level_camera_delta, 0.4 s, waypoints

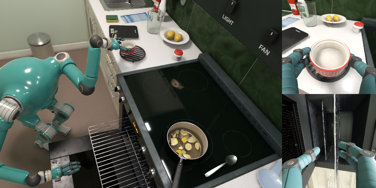R -269 1223 443, 89 22 40, 20 -97 9, 41, tips 0 -30 145, 12 29 147, -12 29 146. L -21 754 1056, 70 44 57, 63 1 -78, 83, tips 0 52 146, 12 -49 147, -12 -47 147. Camera 1764, 7 75 65, 100 -10 0

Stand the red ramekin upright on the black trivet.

R500500500499499500501t500500500i500501500m500501500 L528521524500499499486t500460492i500533495m500530495
